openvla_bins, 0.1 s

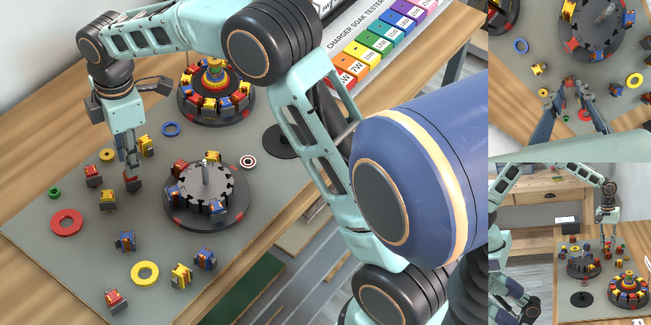R -209 -6 1315, 0 64 77, 47 68 -57, 30. Base. Camera 1106, 0 -64 -77

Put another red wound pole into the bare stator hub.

128 130 129 128 128 128 56 128 128 128
